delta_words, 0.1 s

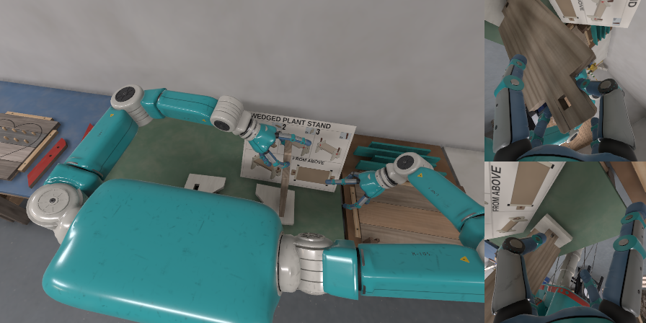R 367 679 348, -49 87 8, -16 0 -99, 76, tips 0 -45 123, 96 0 109, 0 45 123, -93 0 111. L 141 517 390, 80 59 -13, 16 0 99, 50, tips 0 31 122, 75 0 122, 0 -32 122, -75 0 122. Base. Camera 878, 2 82 57, 100 -2 0

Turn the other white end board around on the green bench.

R right 0 open 1t500500500i500500500m500500500r497500497 L left 24 up 3 away 3 tipleft 1 close 15t500476490i500500500m500535482r500500500 B500500500
